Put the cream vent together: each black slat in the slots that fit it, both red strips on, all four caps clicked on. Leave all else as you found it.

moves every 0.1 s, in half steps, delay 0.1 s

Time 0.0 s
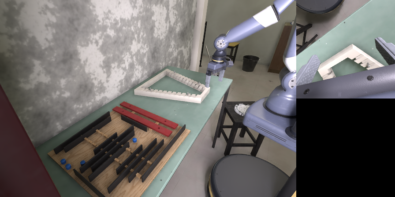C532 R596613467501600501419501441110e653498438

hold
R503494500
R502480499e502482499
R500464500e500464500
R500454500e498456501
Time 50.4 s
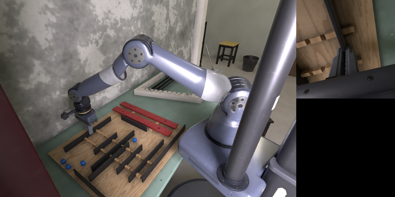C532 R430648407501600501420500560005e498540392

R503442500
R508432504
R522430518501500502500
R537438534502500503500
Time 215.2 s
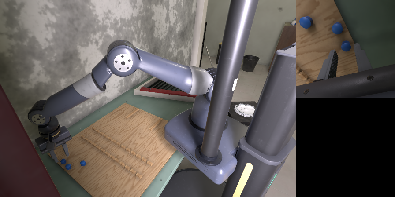C532 R413645367500600501428501430034e485542380

R501524502
R501520502
R503514500
R503508500
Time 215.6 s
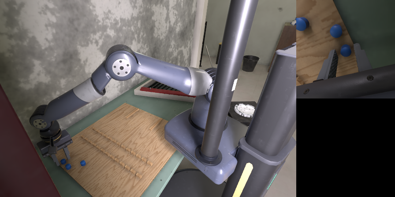C532 R413650367501600501429501430034e484546380

hold
hold
R500496500500500500466
hold
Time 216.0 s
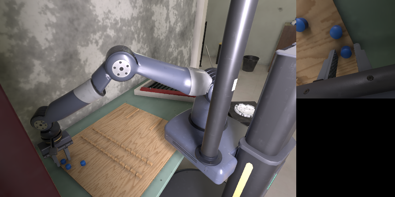C532 R413651367501600501429501430033e483546380

hold
hold
hold
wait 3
R503482500
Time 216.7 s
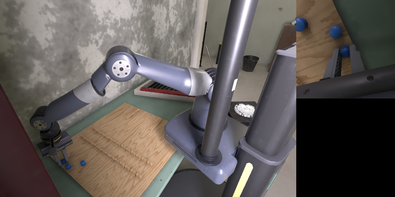C532 R413651366501600501429501430018e483546380

R504464502
R505446503
R510436513
R523440533
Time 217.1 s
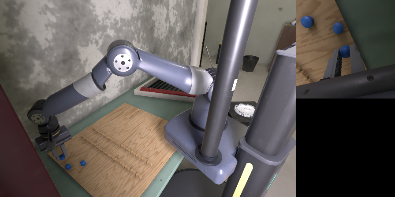C532 R413642367501600501429501430018e485542380

R538452554
R548468569
R555480579
R559490586
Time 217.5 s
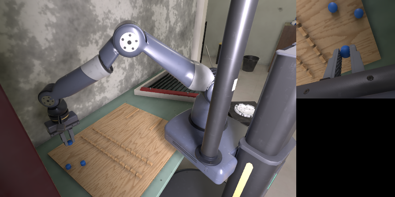C532 R421633379501600500429501430018e491529386

R561492589
R561494589
R562496591
R562496591
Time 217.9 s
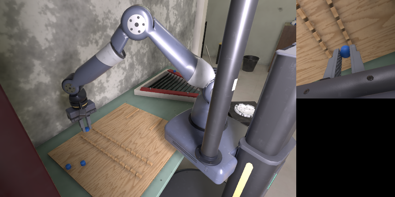C532 R434632398501600500429500430018e498518396

R562496591
R561496589
R561496589
R562496591
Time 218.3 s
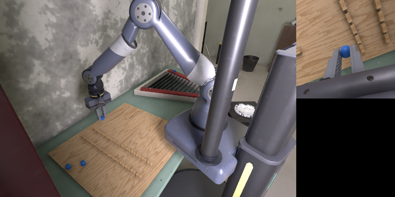C532 R447631418501600500429501430018e504512406

R561496589
R561494589
R561496589
R562496591
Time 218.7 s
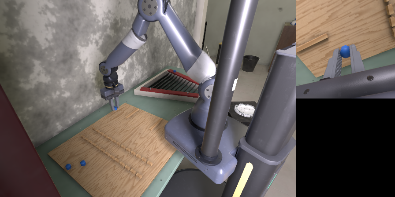C532 R460631438501600500429501430018e511508416

R562496591
R562494591
R561494589
R561496589
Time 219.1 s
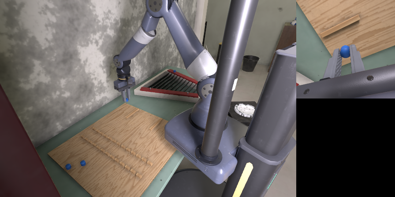C532 R473630457501600500429500430018e518506426

R561496589
R561496589
R563496588
R562496591
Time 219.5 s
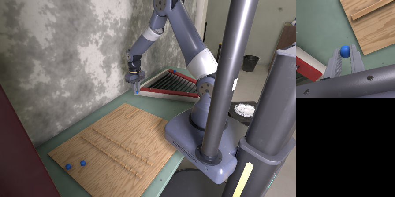C532 R486629477501600499429500430018e525507436

R560496588
R558500582
R554504577
R549512571
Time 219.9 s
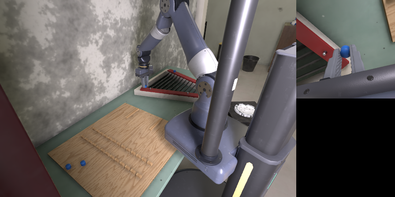C532 R500630498501600499429500430018e533510448

R541520557500500500500
R525528534
R510526513
R504516502
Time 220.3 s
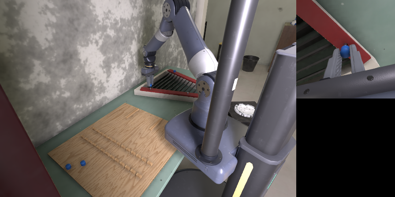C532 R506634506501600499429500430018e535515454

hold
hold
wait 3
R500498497
hold
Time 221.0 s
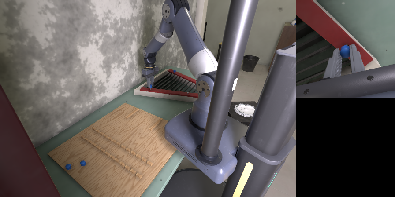C532 R506636506501600499429500430018e535516455

R500500497
hold
hold
R502502499
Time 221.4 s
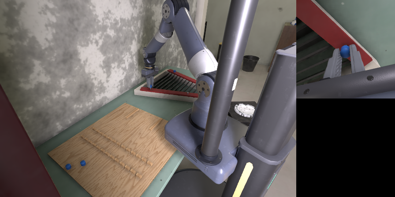C532 R505636506501600499429500430018e535516455

R500506500
R500508500
R502508499
R502508499
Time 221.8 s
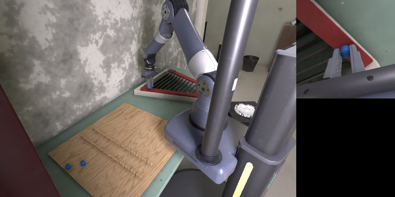C532 R505638506501600499429500430018e534517456

R502510499
R502512499
R502512499
R502510499
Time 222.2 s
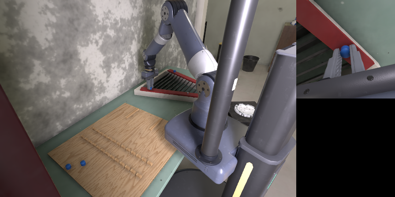C532 R505640506501600499429500430018e534518456

R502514499
R502520499500502500500
R502524499
R502524499500500500500
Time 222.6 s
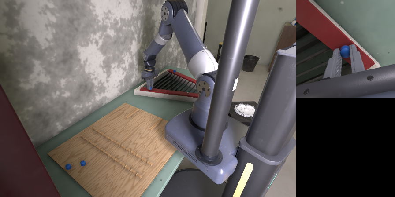C532 R505640506501600500428501430018e533518457

R502520499
R502510499
R500502497
R500498497
hold
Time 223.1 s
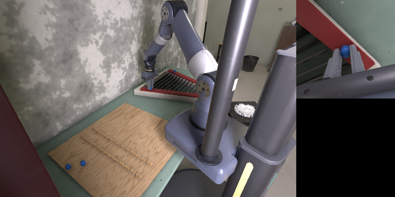C532 R505640506501600500428501430018e533518457

hold
R502498499500500500510
R502498499500500500507
hold
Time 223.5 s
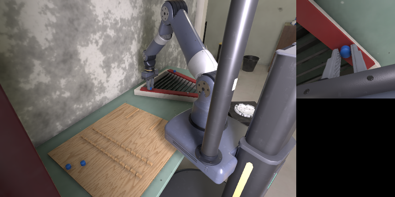C532 R505640506502600500428501430026e533518456

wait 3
R502482499
R499464493500500500508
R487458474
R473460450
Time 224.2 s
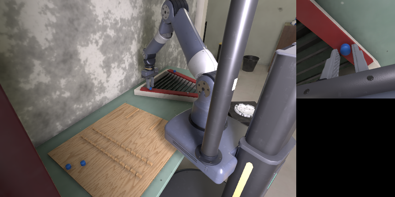C532 R505636505502600500428501430030e534516455

R460472427
R453486415
R448496409
R448500406
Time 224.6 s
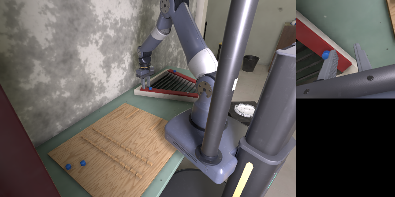C532 R497631491502600500429501430033e531509445

R444502401
R444502401
R446502403
R447502404
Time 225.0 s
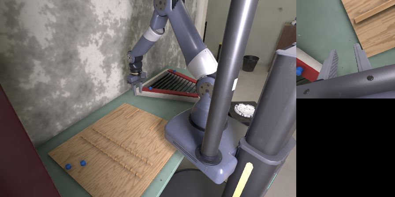C532 R485631471502600500429501430033e525506435

R446502403498502501500
R446502403
R446502403
R446502403
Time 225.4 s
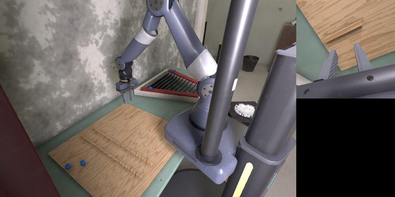C532 R473631450502600500428501431033e518506424

R446502403
R446502403
R447500404
R446500403
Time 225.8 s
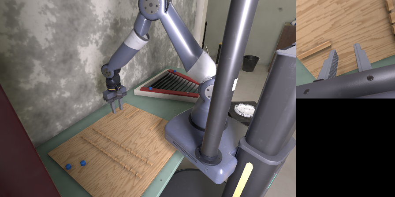C532 R459632426501600500428501431033e510508411

R446502403
R447502404
R447500404
R445500406
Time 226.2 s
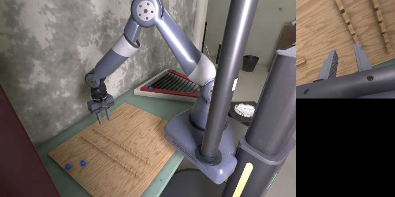C532 R447633406501600501428501431033e503512400

R446502403
R446502403
R447500404501500502500
R448502409
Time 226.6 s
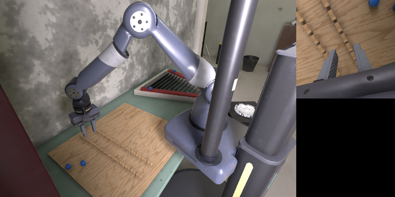C532 R435634385501600501428501431033e497519388

R450508412
R452514418
R461526429
R469536445
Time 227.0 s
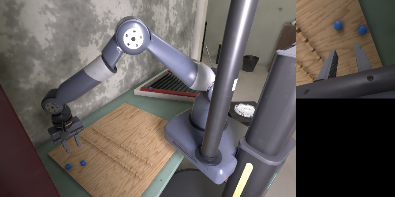C532 R425636368501600502428502431033e493527381

R484538470
R494532489
R500518500
hold
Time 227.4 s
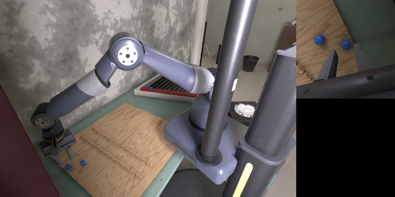C532 R421643360501600502428502431033e489536376

hold
hold
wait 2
R502498503
hold
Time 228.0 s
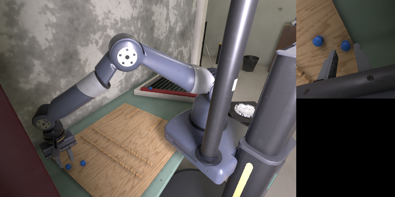C532 R421644360500600501428501431033e488536376

hold
hold
R502506499
R502514499498502501500
R502522499
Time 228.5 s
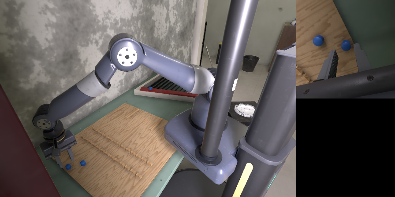C532 R421645360500600501428501431033e488537376

R503524500
R503520500
R501512502
R500506500
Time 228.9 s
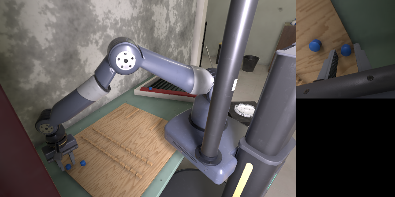C532 R421650360500600501427501432033e487539376

hold
R503500500
R503498500500500500467
hold
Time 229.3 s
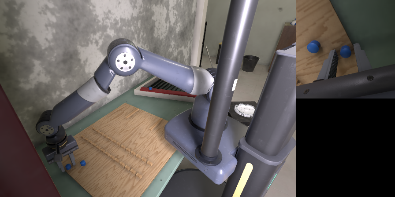C532 R421651360500600501427500432033e487540376

hold
hold
hold
hold
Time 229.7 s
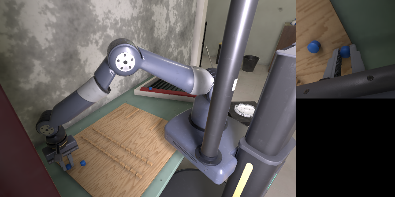C532 R421651360500600501427501432019e487540376

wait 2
R501482502
R502464503
R507444505
R513436510
R526438530
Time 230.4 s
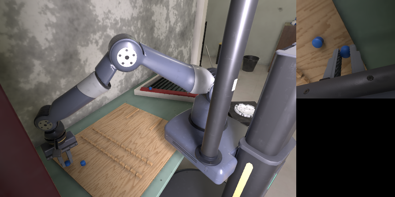C532 R421644361500600501427500432019e489535377

R546452551
R558468566
R564482574
R568490579
